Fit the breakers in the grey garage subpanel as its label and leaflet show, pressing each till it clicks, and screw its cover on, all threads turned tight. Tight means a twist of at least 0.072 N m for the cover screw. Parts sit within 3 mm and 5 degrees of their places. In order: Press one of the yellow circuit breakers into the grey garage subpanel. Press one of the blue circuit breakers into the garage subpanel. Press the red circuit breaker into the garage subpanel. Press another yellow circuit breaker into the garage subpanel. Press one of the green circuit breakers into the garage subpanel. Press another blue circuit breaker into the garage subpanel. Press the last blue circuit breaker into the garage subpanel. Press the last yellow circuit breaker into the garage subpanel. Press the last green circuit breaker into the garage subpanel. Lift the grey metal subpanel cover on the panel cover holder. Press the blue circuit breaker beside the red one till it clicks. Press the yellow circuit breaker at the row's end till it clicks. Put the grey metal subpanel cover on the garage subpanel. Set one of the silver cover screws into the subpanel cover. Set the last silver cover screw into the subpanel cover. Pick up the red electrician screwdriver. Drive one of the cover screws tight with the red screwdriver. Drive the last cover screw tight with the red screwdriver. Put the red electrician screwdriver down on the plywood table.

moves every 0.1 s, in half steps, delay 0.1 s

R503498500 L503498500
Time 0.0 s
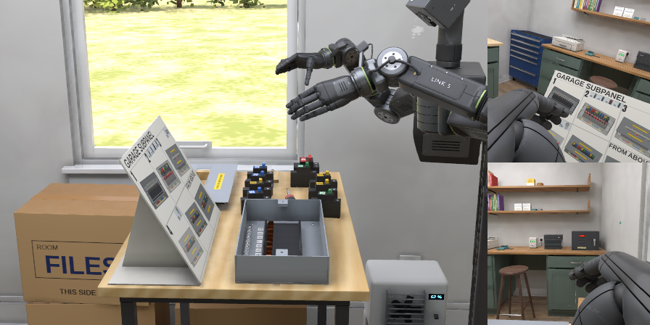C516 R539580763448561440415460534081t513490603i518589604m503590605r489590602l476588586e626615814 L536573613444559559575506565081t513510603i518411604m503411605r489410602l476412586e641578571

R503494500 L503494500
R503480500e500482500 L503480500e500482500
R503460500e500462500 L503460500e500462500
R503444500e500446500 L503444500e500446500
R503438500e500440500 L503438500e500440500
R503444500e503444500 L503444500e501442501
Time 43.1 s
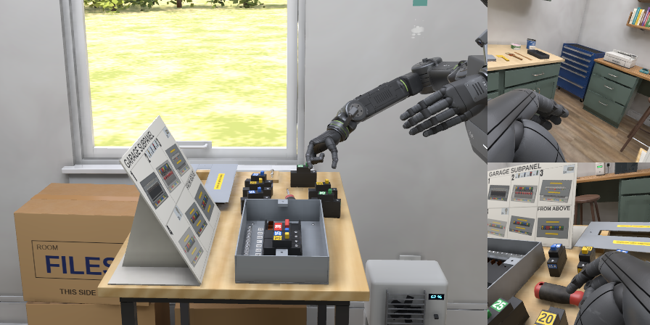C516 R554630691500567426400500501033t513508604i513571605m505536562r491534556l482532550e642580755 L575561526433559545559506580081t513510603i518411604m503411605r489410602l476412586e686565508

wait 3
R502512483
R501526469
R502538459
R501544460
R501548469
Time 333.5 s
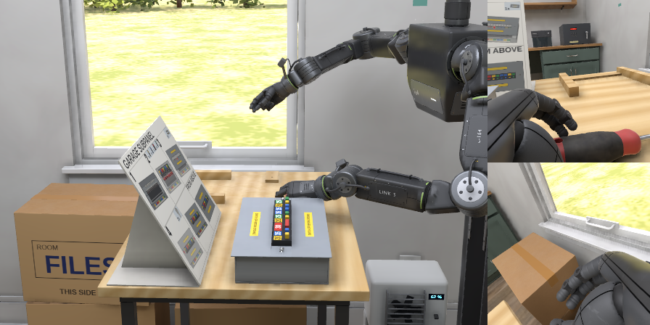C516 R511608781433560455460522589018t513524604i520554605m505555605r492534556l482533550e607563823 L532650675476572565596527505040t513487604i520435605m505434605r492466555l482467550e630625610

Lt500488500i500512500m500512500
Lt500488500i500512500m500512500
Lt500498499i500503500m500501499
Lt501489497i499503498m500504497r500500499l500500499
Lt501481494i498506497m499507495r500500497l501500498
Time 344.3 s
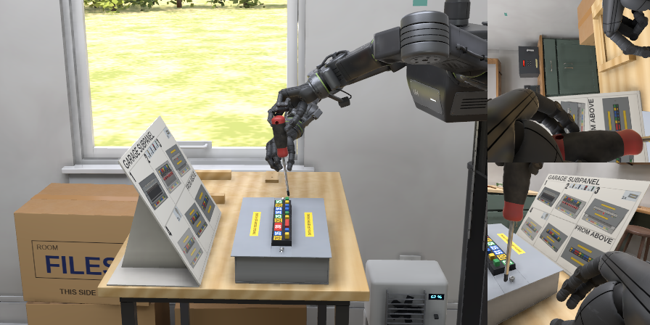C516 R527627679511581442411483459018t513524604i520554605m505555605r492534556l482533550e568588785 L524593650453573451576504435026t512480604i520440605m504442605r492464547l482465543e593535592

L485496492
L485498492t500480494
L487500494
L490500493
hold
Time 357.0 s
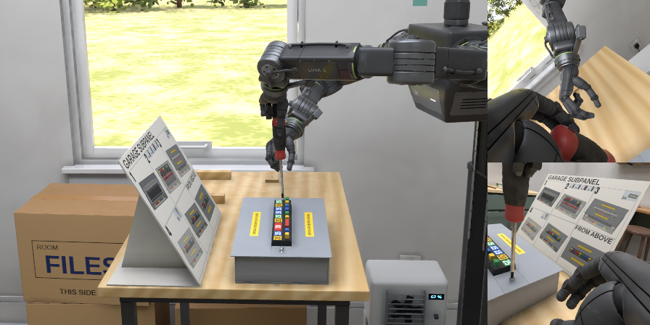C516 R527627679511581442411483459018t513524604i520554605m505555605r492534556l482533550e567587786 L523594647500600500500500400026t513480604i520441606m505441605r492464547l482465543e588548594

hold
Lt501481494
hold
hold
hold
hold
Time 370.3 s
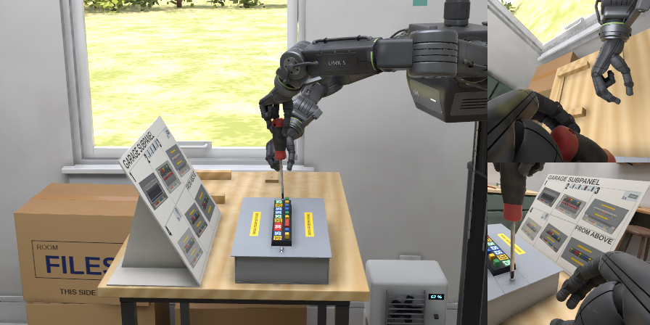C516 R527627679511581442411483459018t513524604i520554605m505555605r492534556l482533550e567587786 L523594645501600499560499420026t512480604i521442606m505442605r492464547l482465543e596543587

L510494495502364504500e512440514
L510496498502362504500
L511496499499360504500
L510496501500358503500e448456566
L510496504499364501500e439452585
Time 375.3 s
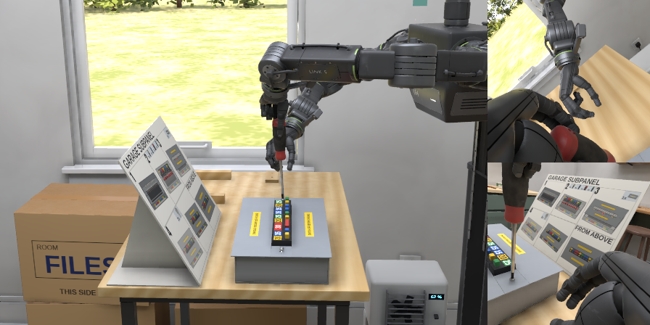C516 R528627679511581442411483459018t513524604i520554605m505555605r492534556l482533550e567587786 L523595647500600500501500400026t512480604i520442605m505442605r492464547l482465543e588549593

L501498501500496500500e497492503
L503494500500488500500
L503492500500474500500
L503492497501456499500
L504492496503424500500
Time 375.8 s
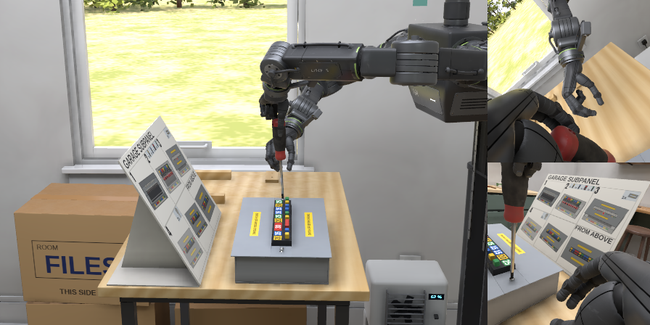C516 R527627679511581442411483459018t513524604i520554605m505555605r492534556l482533550e567587786 L523594647500600500509500400026t512480604i520442605m505442605r492464547l482465543e589548592

L505494494504396501500e556460459
L507494493503374503500
L508494491503364503500
L508496494503362503500
L510494495502364504500e512436516
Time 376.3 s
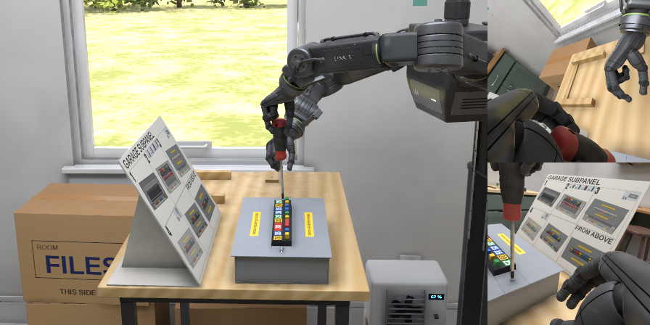C516 R528627679511581442411483459018t513524604i520554605m505555605r492534556l482533550e567587786 L524594644501600499580499440026t512480604i520442605m505442605r492464547l482465543e600536586

L510496498502364504500
L511496499499360504500
L510496501499358504500e448456569
L511496502497362503500e439452585
L509500502497400503500e450464573
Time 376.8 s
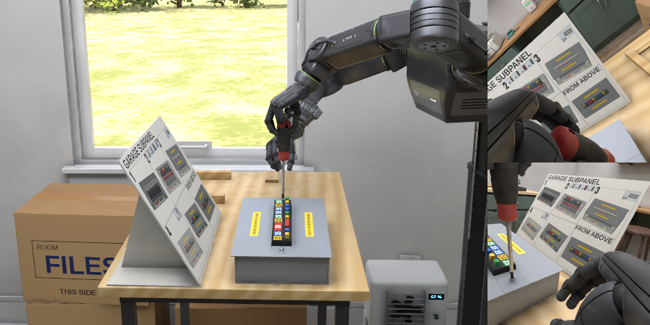C516 R527627679511581442411483459018t513524604i520554605m505555605r492534556l482533550e567587786 L525594644501600501598499519026t512480604i520442605m505442605r492464547l482465543e597529591

L504504501496450502500
L499504499496520502500
L494502495497582503500
L491502495499624501500
L490502496500644503500
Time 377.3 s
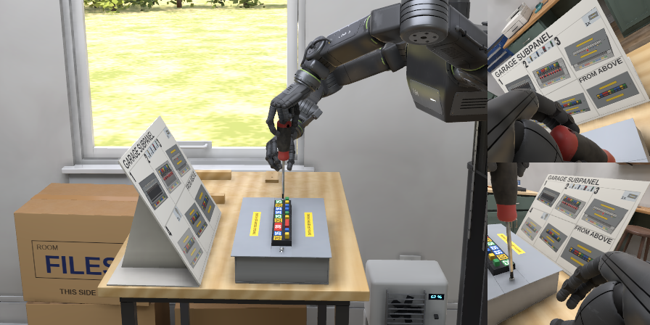C516 R528627679511580442411482459018t513524604i520554605m505555605r492534556l482533550e567587786 L525594644500600500598500518026t512480604i520442605m505442605r492464547l482465543e596527593

L490502502502646504500
L490500505503642506500e516576455
L490500508503640506500e491602471
L493500507503644503500
L496502507504650501500
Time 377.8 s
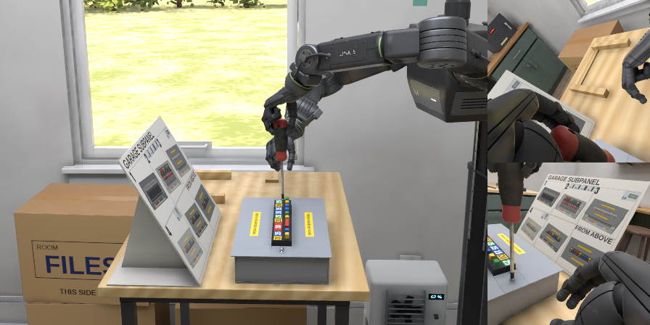C516 R527627679511581442411483459018t513524604i520554605m505555605r492534556l482533550e567587786 L523595645501600499571499430026t512480604i520442605m505442605r492464547l482465543e599542585

L499502510503654500500
L501500511503628500500
L502494510503580500500
L503492506503526500500
L504492501503484500500e510492492
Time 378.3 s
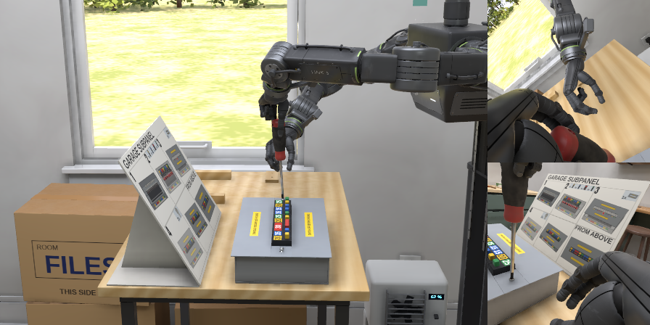C516 R527627679511581442411483459018t513524604i520554605m505555605r492534556l482533550e567587786 L523595646500600499507499400026t512480604i520442605m505442605r492464547l482465543e589551592

L506494497501446501500e530484473
L505494494501410501500
L505496491503384503500t501480494i500507498m499512495e562458456
L507494493503368503500e556440468
L508494494504362504500e543430485
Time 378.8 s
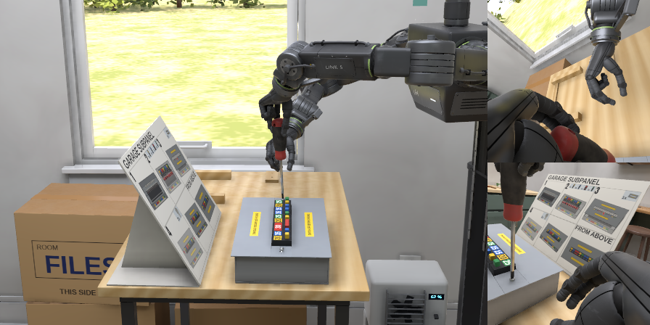C516 R527627679511581442411483459018t513524604i520554605m505555605r492534556l482533550e567587786 L523594645500600499560499420026t512480604i521442605m505442605r492464547l482465543e597545585

L510494495504360504500
L511496497502360504500
L510496498500358503500
L511496499500358503500e453456557
L510496501499356501500e437458575
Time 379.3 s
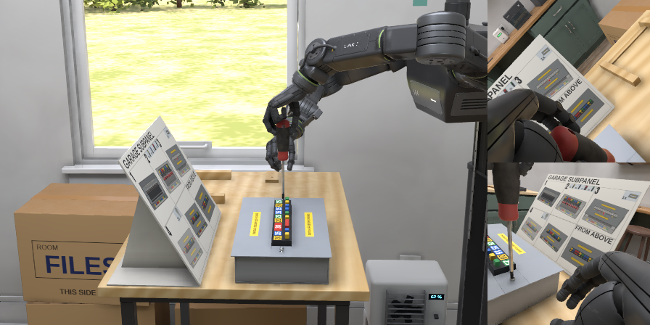C516 R527627679511581442411483459018t513524604i520554605m505555605r492534556l482533550e567587786 L525594644501600500600499502026t512480604i521442605m504442605r492464547l482465543e598534588

L509498502497382503500
L506502503
L503506500496492502500
L497504497497558503500
L493502496499610501500e549528440
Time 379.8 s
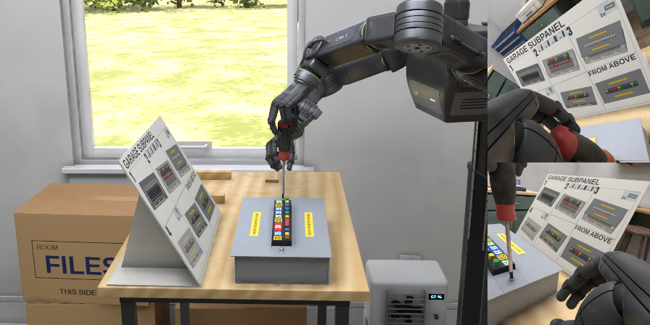C516 R527627679511580442411483459018t513524604i520554605m505555605r492534556l482533550e567587786 L526595644500600500592500540026t512480604i521442605m504442605r492464547l482465543e592531595

L490502496500638503500e555534436
L490500499500648503500
L492500503502646504500
L492500506503644506500
L492500509504646504500
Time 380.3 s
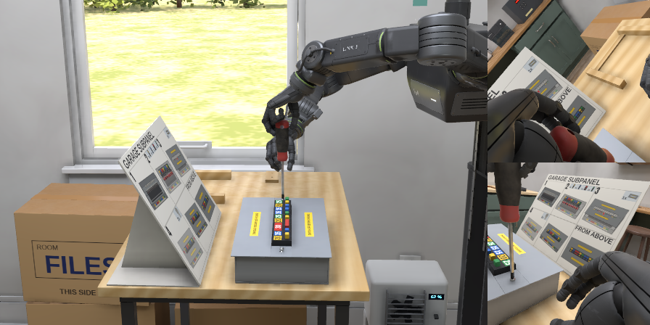C516 R528627679511581442411483459018t513524604i520554605m505555605r492534556l482533550e567587785 L524595645501600499586499450026t512480604i521442605m504442604r492464547l482465543e600538585

L493500510504650501500
L495502512503654500500e429564546
L499502513503642500500e424544560
L501502511504602501500t503479494i498507499m500511496e443522551
hold
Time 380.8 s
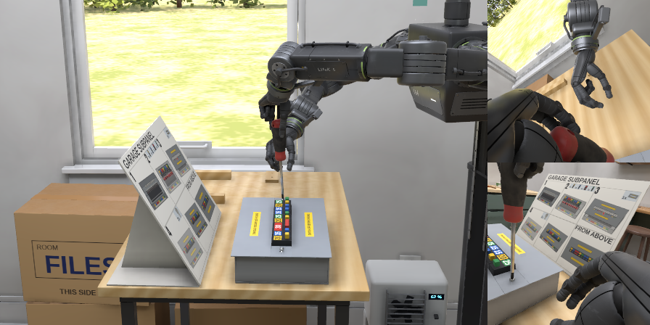C516 R527627679511581442411483459018t513524604i520554605m505555605r492534556l482533550e567587785 L523595646500600499511498401026t512480604i521442605m504442604r492464547l482465543e589548592

hold
L504502501
hold
hold
L501498501500496500500
L501494501500488500500
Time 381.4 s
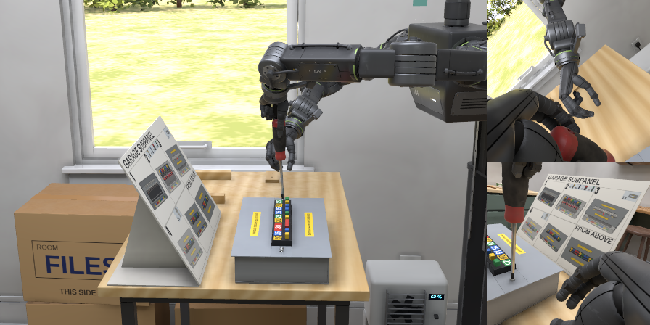C516 R527627679511581442411483459018t513524604i520554605m505555605r492534556l482533550e567587786 L523595646500600500501500400026t512480604i521442605m504442604r492464547l482465543e588549593

L503492500500474500500
L504492498503456500500
L506494497503426500500
L505494494504396501500e556462459
L507496493503374503500e562438464
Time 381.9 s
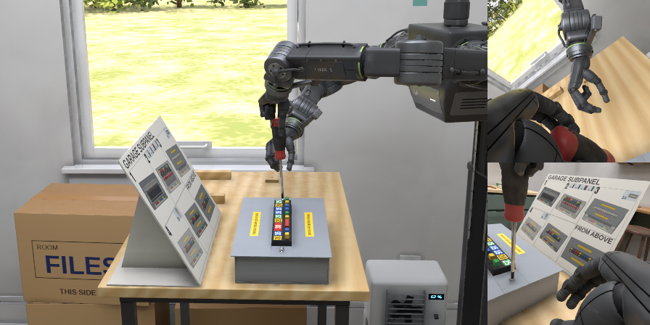C516 R527627679511581442411483459018t513524604i520554605m505555605r492534556l482533550e567587786 L523594646501600499529499404026t512480604i521441606m504442605r492464547l482465543e594546588

L508494491503364503500
L510494492503362503500e533424500
L510494495502364504500e511444512
L510496498502362504500e487454529
L511496499499360504500e467460546
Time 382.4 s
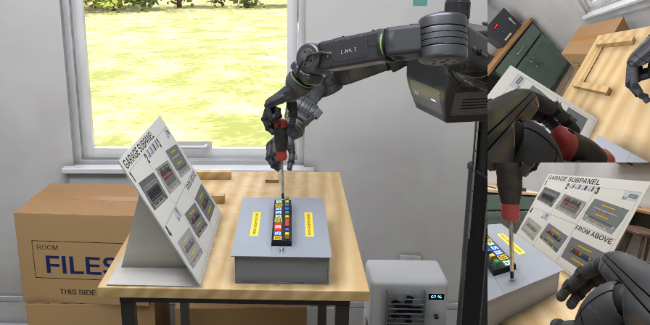C516 R527627679511581442411483459018t513524604i520554605m505555605r492534556l482533550e567587786 L524594644501600500593499463026t513480604i521441606m504442605r492464547l482465543e600533587

L510496501499358504500e448456566
L509496502497362503500e438454584
L509500502497400503500e448466572
L504506501496450502500
L500504500496520502500t501480494
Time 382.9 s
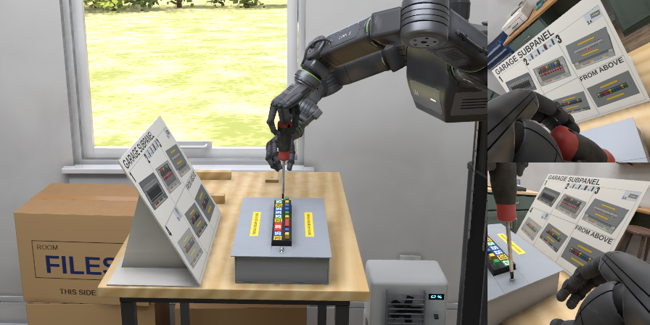C516 R527627679511581442411483459018t513524604i520554605m505555605r492534556l482533550e567587785 L526594644500600501589500546026t513480604i521441606m504442605r492464547l482465543e592526598

L496504496499582501500
L491502495499624501500
L490502496500644503500
L490502499502648504500
L490500505503644506500
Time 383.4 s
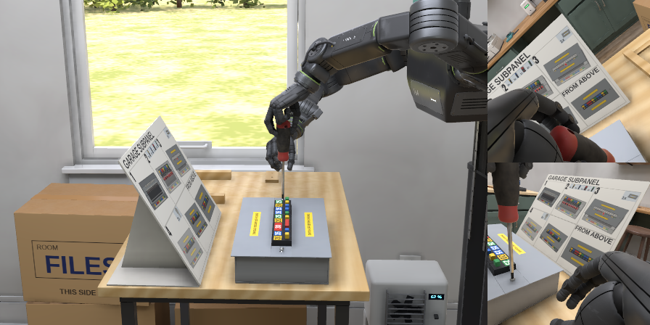C516 R528627679511581442411483459018t513524604i520554605m505555605r492534556l482533550e567587785 L525595644501600500599499488026t512480604i521441606m504442605r492464547l482465543e599532588

L492500506503644506500e492586476
L492500509503648503500
L495502509501652501500
L498502511503656500500
L501500511503624500500
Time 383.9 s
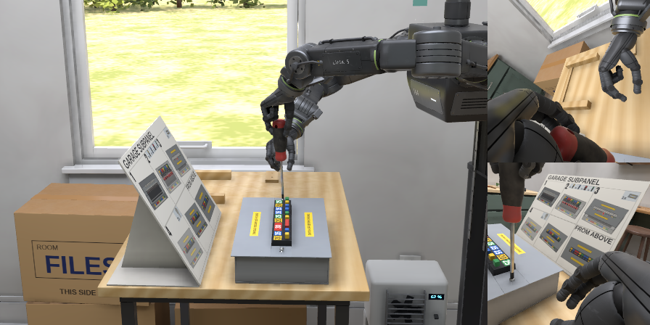C516 R527627679511581442411483459018t513524604i520554605m505555605r492534556l482533550e567587785 L523595645501600498546498411026t512480604i521441606m504442605r492464547l482465543e594547588

L502494510506574500500
L503492506503520500500e489504512
L506492500503480500500e511490491
L506494497501442501500e534478471
L505494494501408501500
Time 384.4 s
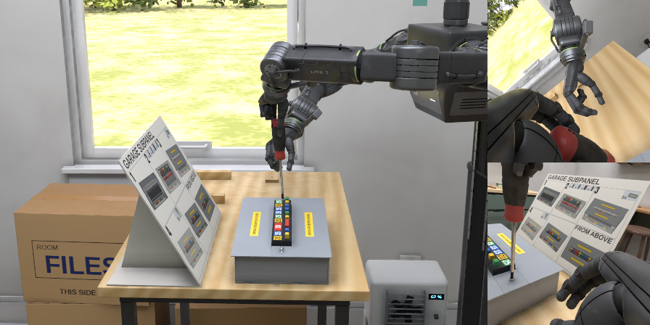C516 R527627679511581442411483459018t513524604i520554605m505555605r492534556l482533550e567587786 L523594646500600500510500401026t512480604i521441606m504442605r492464547l482465543e590550591

L505496491503382503500
L505496491503368503500e557436470
L508494494504362504500
L510494495504360504500
L511494497502358504500
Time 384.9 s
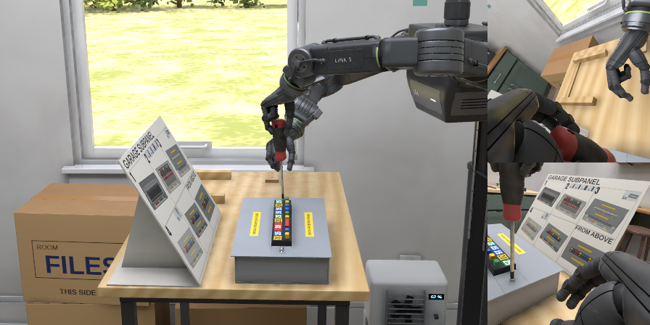C516 R527627679511581442411483459018t513524604i520554605m505555605r492534556l482533550e567587786 L524594644500600499581499442026t512480604i521441606m504442605r492464547l482465543e600537585

L511496499500358503500
L511496499500358503500e452454562
L510496501499358501500e437458578
L509500502497386503500
L506504503496430502500
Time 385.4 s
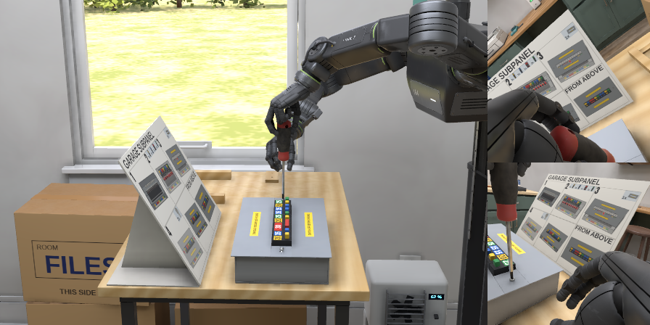C516 R527627679511581442411483459018t513524604i520554605m505555605r492534556l482533550e567587785 L526594644501600501595499531026t512480604i521441606m504442605r492464547l482465543e593528595

L501506501496498502500
L496504496497566503500
L493502496497614503500e552528437
L491502495499640501500e555538434
L490500499500646503500e541540448
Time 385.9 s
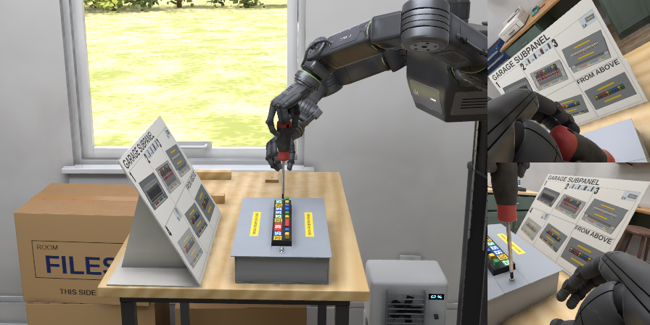C516 R528627679511581442411482459018t513524604i520554605m505555605r492534556l482533550e567587786 L525595644500600500599500514026t512480604i521441606m504442605r492464547l482465543e597531590

L492500503503644503500e525548461
L492500506504640504500e502558477
L493500507504642504500e478568494
L492500509503648503500e453576516
L495502512501654501500t501480494i498509498m501511496e430570542
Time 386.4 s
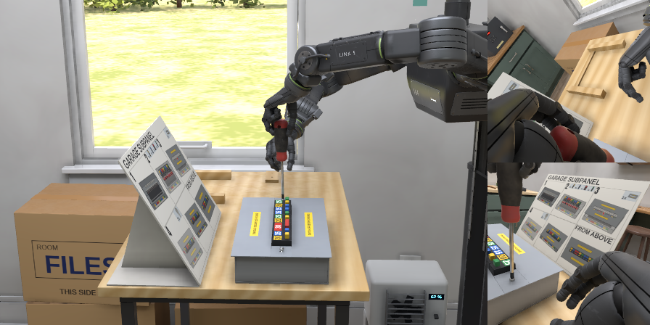C516 R527627679511581442411483459018t513524604i520554605m505555605r492534556l482533550e567587785 L524595645501600499569499427026t512480604i521441606m504442605r492464547l482465543e598541586

L498502511503642500500e419556559
L501502511504602498500
L503502508504558498500
hold
hold
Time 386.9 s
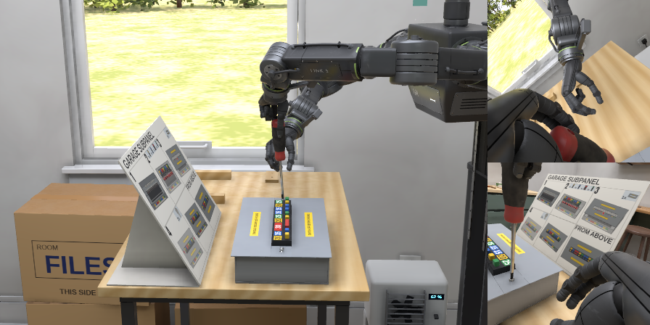C516 R527627679511581442411483459018t513524604i520554605m505555605r492534556l482533550e567587786 L523595646501600499503499400026t512480604i520442606m505441605r492464547l482465543e588548593

hold
hold
L501498501500496500500
L503494500500488500500
L503492500501474501500
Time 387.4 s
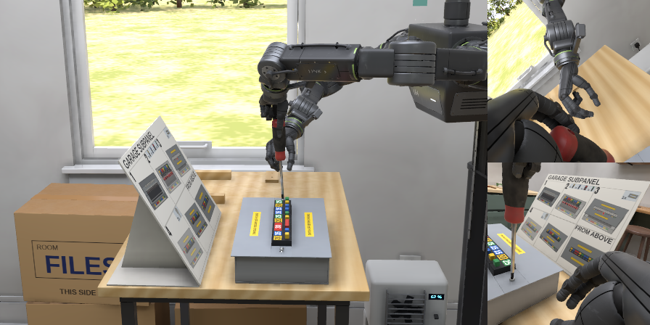C516 R527627679511581442411483459018t513524604i520554605m505555605r492534556l482533550e567587786 L523595646501600499503499400026t511480604i520442606m505441605r492464547l482465543e588548593

L504492498501456501500
L504492496501424501500e544476464
L505494494503396503500e556460459
L507494493503374503500e561438466
L508494491504364504500e549422485
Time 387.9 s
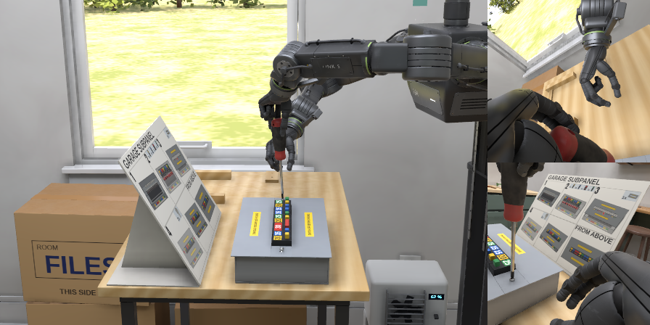C516 R527627679511581442411483459018t513524604i520554605m505555605r492534556l482533550e567587786 L523594645500600499544499410026t511480604i520442606m505441605r492464547l482465543e594545588

L510494492504362504500t503480494i499508498e534422501
L510494495503364506500e512440514
L510496498502362504500e489450530
L511496499500360503500
L510496501499358501500e447458568
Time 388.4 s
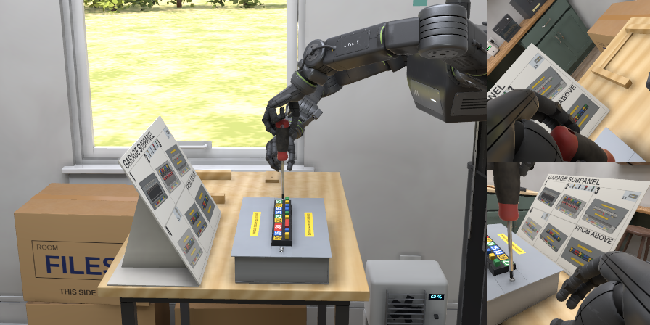C516 R527627679511581442411483459018t513524604i520554605m505555605r492534556l482533550e567587786 L525594644501600500600499491026t512480604i521442606m506441605r492464547l482465543e599531589

L510498504499362501500e439454585
L509500502497400503500
L504504501496450502500
L500504497496520502500
L494502495497582503500
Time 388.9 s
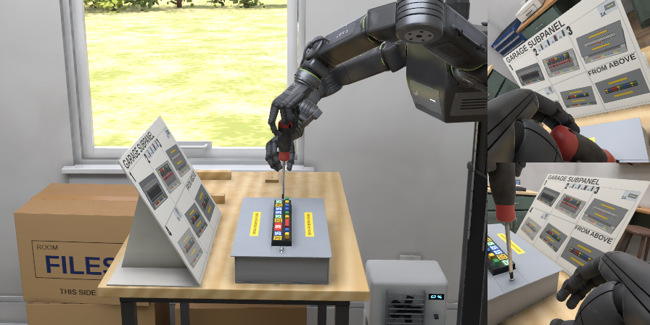C516 R527627679511580442411483459018t513524604i520554605m505555605r492534556l482533550e567587786 L526595644500600500588500548026t512480604i521442606m506441605r492464547l482465543e592525599

L491502495497624503500
L490502496500644503500
L492500500502646504500
L490498505503640506500e518570457
L492500509504640504500e492592474
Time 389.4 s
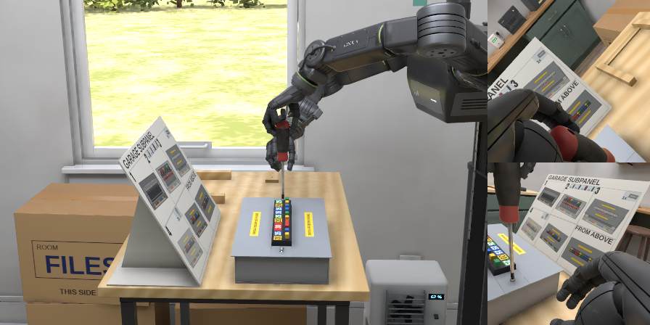C516 R528627679511581442411483459018t513524604i520554605m505555605r492534556l482533550e567587786 L525595644501600500595499469026t512480604i521442605m506441605r492464547l482465543e600532588

L492500509503644503500
L495502509503650500500
L498502511503654500500
L501500511503628500500
L502494510504580501500
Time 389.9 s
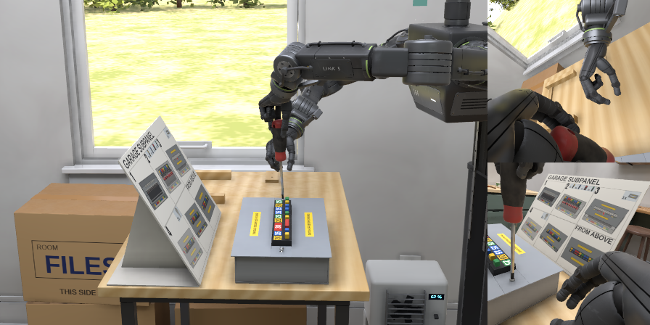C516 R527627679511581442411483459018t513524604i520554605m505555605r492534556l482533550e567587786 L523595645501600498529498404026t512480604i521442605m506442605r492464547l482465543e594547588

L503492506503526500500e487502515
L504492501503484500500e510494492
L506492497501446501500e531492472
L507494495501412501500e548482459
L507496493503384503500e559464456
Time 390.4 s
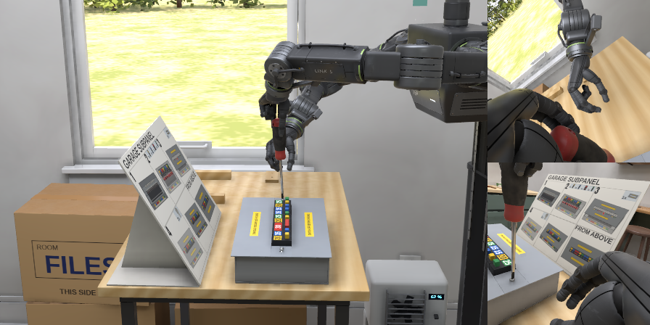C516 R527627679511581442411483459018t513524604i520554605m505555605r492534556l482533550e567587786 L523594646500600499529499404026t512480604i521442605m506441605r492464547l482465543e593549588

L507496493503368503500e555448466
L507494493504362504500e542436484
L508494494504360504500e521436503
L510494495502358504500
L511496499500358503500
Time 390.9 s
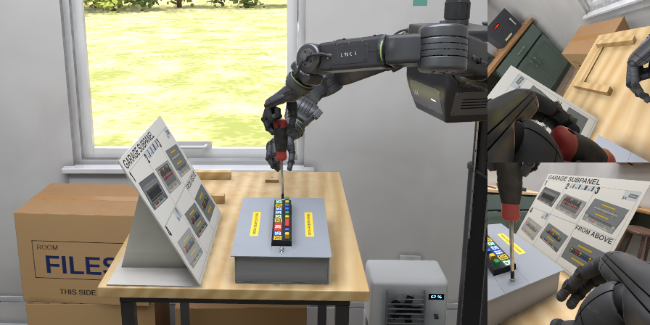C516 R527627679511581442411483459018t513524604i520554605m505555605r492534556l482533550e567587786 L524594644501600500593499464026t512480604i521442605m506441605r492464547l482465543e600538585

L511496502500358503500e453452557
L510496501499356501500e437458572
L510498501497382503500e440472569
L507504501
L503506500496492502500
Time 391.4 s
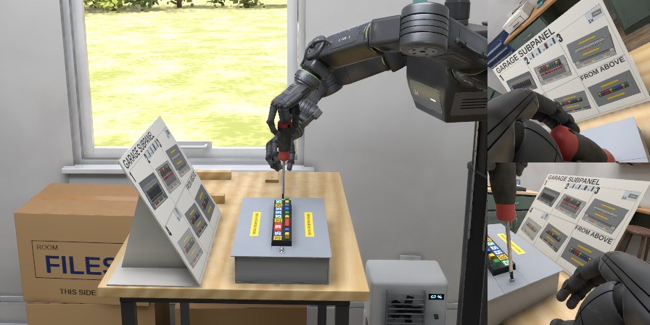C516 R527627679511581442411483459018t513524604i520554605m505555605r492534556l482533550e567587785 L526594644500600501589500546026t512480604i521442605m506441605r492464547l482465543e592531595

L497504497497558503500
L493502496497610503500e551526441
L490500496500638503500t503480494
L490500499500648503500
L492498503502646504500
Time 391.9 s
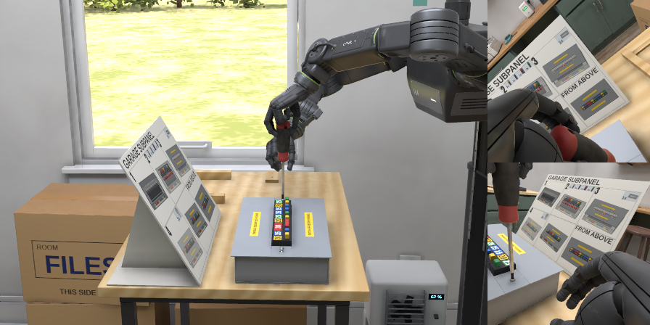C516 R528627679511581442411483459018t513524604i520554605m505555605r492534556l482533550e567587786 L525595644501600499600499496026t513480604i521442605m506442605r492464547l482465543e597534589

L492500506504644504500
L492500509504646504500
L493500510503650503500
L495502512501654501500e427560547
L498502511503642500500e421538563
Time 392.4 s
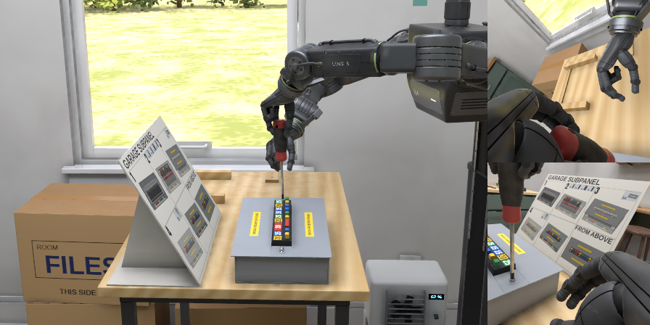C516 R527627679511581442411483459018t513524604i520554605m505555605r492534556l482533550e567587786 L523595645500600498544498410026t514480604i521441605m506442604r492464547l482465543e595547587

L501502511503602500500
hold
L504500504503524500500
hold
hold
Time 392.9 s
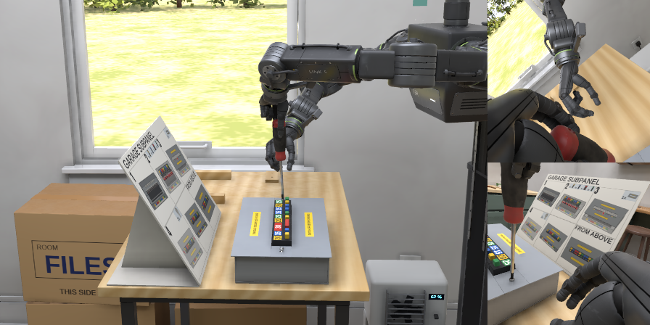C516 R527627679511581442411483459018t513524604i520554605m505555605r492534556l482533550e567587786 L523595646500600500501500400026t514480604i521441605m506442604r492464547l482465543e588549593

L501502501
hold
L501500501t500479494m499511496
L503496500500494500500
L503492500500484500500
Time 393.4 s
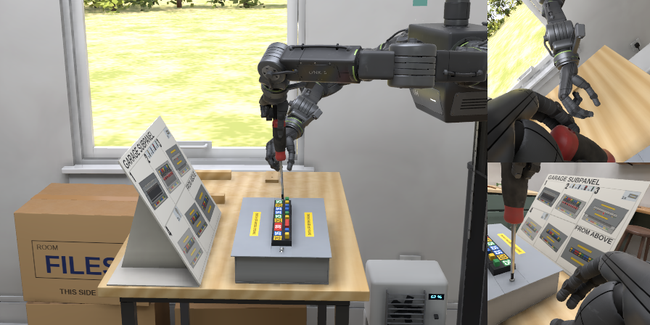C516 R527627679511581442411483459018t513524604i520554605m505555605r492534556l482533550e567587786 L523595646500600500501500400026t513480604i520441605m505442605r492464547l482465543e588549593

L503492500500470500500
L504492498501450501500
L504494496501420501500e545476462
L505494494503392503500
L507494493503372503500e559436467
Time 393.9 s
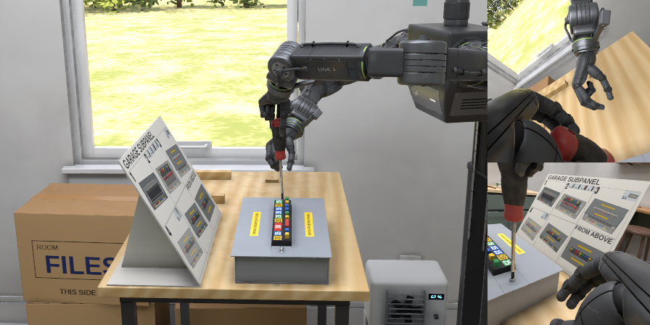C516 R527627679511581442411483459018t513524604i520554605m505555605r492534556l482533550e567587786 L523594645500600499539499408026t512480604i520442605m505442605r492464547l482465543e594546587

L510494492504364504500e549420485
L510494495504362504500e530430500
L510494495503362506500e506448514
L510496498502362504500e483458531
L510496498499360504500e461462549
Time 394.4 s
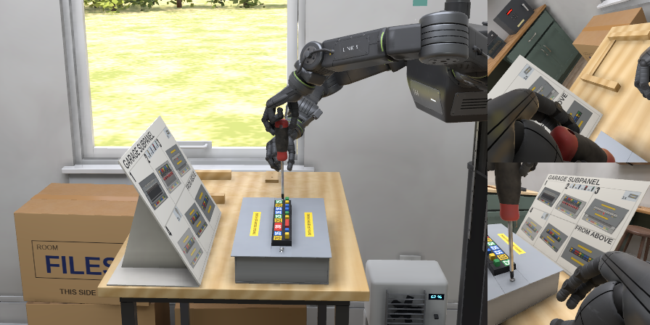C516 R527627679511581442411483459018t513524604i520554605m505555605r492534556l482533550e567587786 L525594644501600500597499476026t512480604i520442605m505442605r492464547l482465543e600534587

L510496501499358501500e442460569
L510498501499368501500
L507500504497408503500
L504504501496462502500
L499504499496534502500
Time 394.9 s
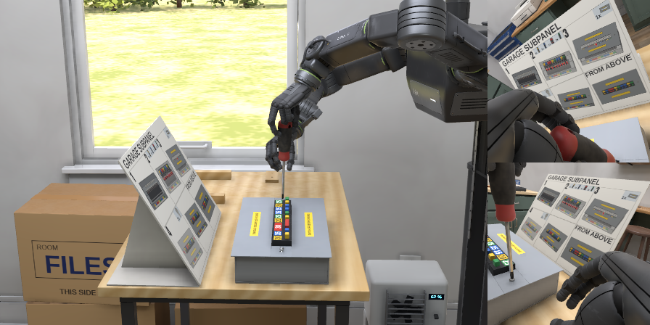C516 R527627679511581442411483459018t513524604i520554605m505555605r492534556l482533550e567587785 L526595644500600501588500547026t512480604i520442605m505442605r492464547l482465543e593529596

L494502495497592503500e541524448
L493500496500630503500e555534434
L491500498500646503500e552536439
L490500502502646504500
L489498506503644506500
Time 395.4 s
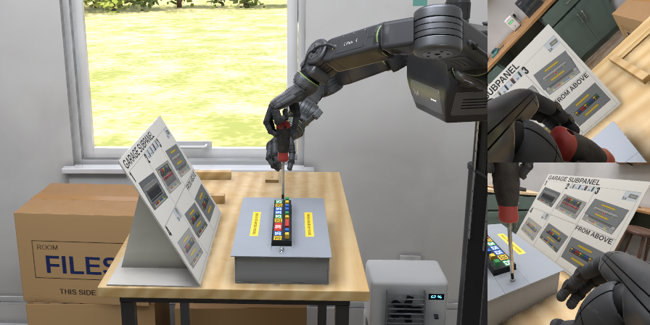C516 R528627679511581442411483459018t513524604i520554605m505555605r492534556l482533550e567587786 L525595644501600499597499474026t512480604i520442605m505442605r492464547l482465543e600534587

L490498508504644504500e485586484
L493500510503648503500
L496500510504652501500
L499502513503652500500
L501498511503614500500
